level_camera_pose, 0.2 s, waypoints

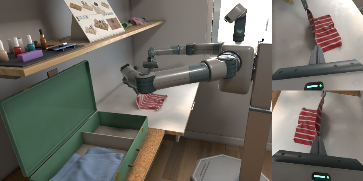R 69 605 1690, -18 84 -51, -93 3 37, 2. L -27 605 1447, 23 83 50, 86 6 -50, 2. Base. Camera 738, -2 38 93, 100 7 0
R517651672482584449407503537002 L493651612523583550586506450002 B500500500

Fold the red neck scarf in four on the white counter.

R523652671476585453407494537000 L499651610515584552586515450000
